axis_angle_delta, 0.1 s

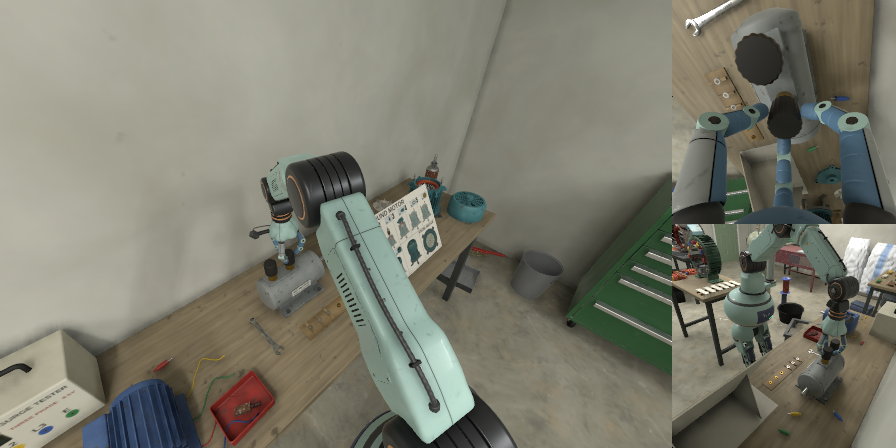R 598 -162 203, 0 0 -100, 67 -75 0, 43, tips 0 -29 146, 26 15 146, -25 15 147. Base. Camera 31 151 826, 57 -54 -62, -69 -73 0

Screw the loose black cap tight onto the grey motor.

position: 0.0 0.0 0.0; rotation: -0.01 0.03 -1.00 0.1; gripper: 3.4; thumb: 0.0 0.5 0.0; index: -0.4 -0.3 0.0; middle: 0.2 -0.1 0.0
base: 0.0 0.0 0.0
